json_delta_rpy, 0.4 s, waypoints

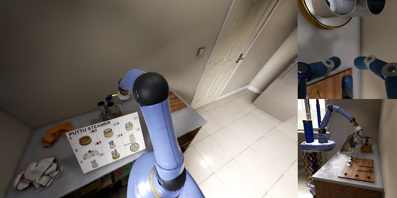R 625 54 252, 53 6 -85, 73 -54 42, 25, tips 0 -20 146, 17 10 146, -19 11 146. Base. Camera 15 116 785, 66 -31 -68, -42 -91 0

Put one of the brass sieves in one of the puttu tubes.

{"arm": {"position": {"x": -13.3, "y": -77.0, "z": -20.9}, "rotation": {"roll": -5.3, "pitch": -2.0, "yaw": -0.1}, "grip": 0.10, "thumb": {"thumb_x": 0.0, "thumb_y": 6.9, "thumb_z": -2.2}, "index": {"index_x": -8.6, "index_y": -5.1, "index_z": -3.8}, "middle": {"middle_x": 8.3, "middle_y": -4.8, "middle_z": -2.8}}}
